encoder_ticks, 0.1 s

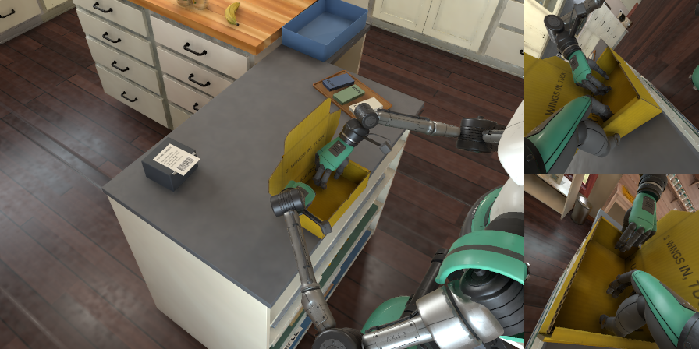R joints 40 34 -39 99 66 -73 -35, 492 -80 878, 6 -1 -100, 30 96 1, 39, tips 16 20 124, 24 74 125, 6 74 126, -10 40 66, -22 39 59. L joints 44 40 -43 101 75 -69 -53, 498 90 901, 24 -2 -97, -4 100 -3, 9, tips 15 -33 123, 24 -56 125, 10 -57 124, -10 -40 62, -21 -39 56. Torso joints 277. Base. Camera 157 704 1871, 39 -52 -76, -80 -59 0
2507,2431,1604,3178,2797,1223,1647,39,16,20,124,24,74,125,6,74,126,-10,40,66,-22,39,59,2554,2498,1563,3198,2905,1267,1448,9,15,-33,123,24,-56,125,10,-57,124,-10,-40,62,-21,-39,56,277,0,0,2048

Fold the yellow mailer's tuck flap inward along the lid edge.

2494,2430,1602,3159,2798,1239,1626,40,15,19,124,24,74,125,6,74,126,-10,40,66,-21,39,59,2556,2495,1562,3194,2902,1266,1450,15,15,-27,124,25,-62,124,10,-62,124,-10,-40,62,-21,-39,56,276,0,0,2048
